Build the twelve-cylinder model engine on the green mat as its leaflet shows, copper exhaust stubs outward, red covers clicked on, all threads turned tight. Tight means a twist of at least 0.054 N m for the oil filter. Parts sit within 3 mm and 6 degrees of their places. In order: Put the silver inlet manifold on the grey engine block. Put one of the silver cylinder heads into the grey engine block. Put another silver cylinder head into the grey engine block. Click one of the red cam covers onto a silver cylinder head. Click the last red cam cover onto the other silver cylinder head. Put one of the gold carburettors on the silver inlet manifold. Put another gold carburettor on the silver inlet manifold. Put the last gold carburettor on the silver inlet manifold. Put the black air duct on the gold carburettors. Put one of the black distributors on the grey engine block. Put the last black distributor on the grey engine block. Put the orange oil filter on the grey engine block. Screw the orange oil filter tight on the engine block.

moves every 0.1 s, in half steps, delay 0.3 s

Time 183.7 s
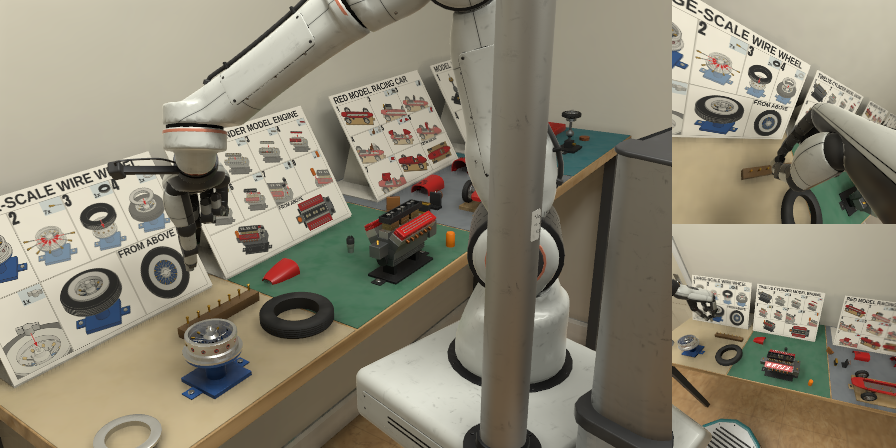C522 R435616518497600505471494595003t521549676i523582678m510564589r486561580l469559572e537504462

R586472564502488499500
R586474564502488499500
R586476562502488499500
R582478559502488499500
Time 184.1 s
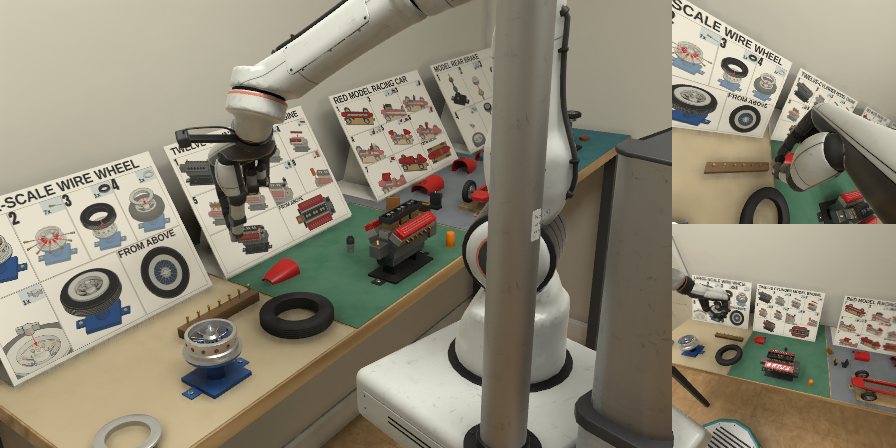C522 R453609532497600505461494592003t521549676i523582678m510564589r486561580l469559572e554503458

R576482555502490499500
R571484553502490499500
R569488550501490497500
R566488547502490499500
